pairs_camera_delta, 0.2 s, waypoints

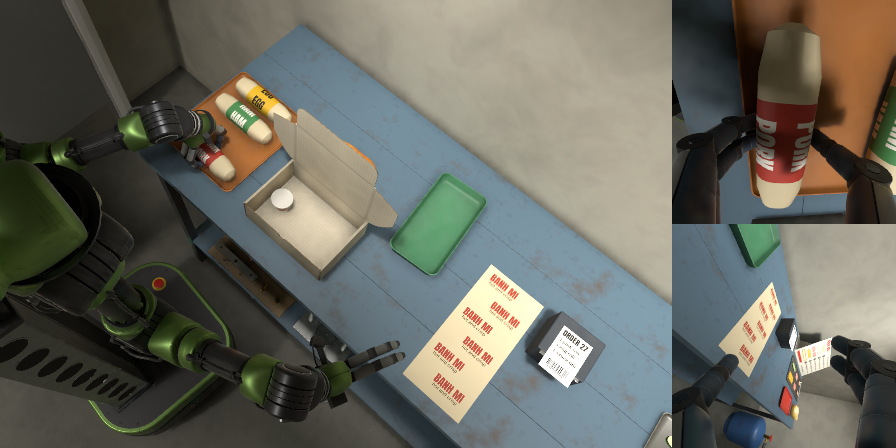R 86 264 1019, 83 -18 53, 39 -49 -78, 100, tips 0 -59 146, 12 58 146, -12 58 146. L -328 -183 1350, -3 35 94, 72 -65 26, 49, tips 0 32 145, 12 -33 147, -12 -33 146. Base. Camera 2071, 8 -39 -92

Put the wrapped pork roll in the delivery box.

R: position x=+0 y=+0 z=+0 grip=+1 thumb thumb_x=+0 thumb_y=-1 thumb_z=+0 index index_x=+0 index_y=+0 index_z=+0 middle middle_x=+0 middle_y=+0 middle_z=+0 | L: position x=+0 y=+0 z=+0 rotation rx=+0.0 ry=+0.1 rz=+0.0 grip=-15 thumb thumb_x=+0 thumb_y=-14 thumb_z=-3 index index_x=+0 index_y=+12 index_z=-2 middle middle_x=+0 middle_y=+12 middle_z=-2
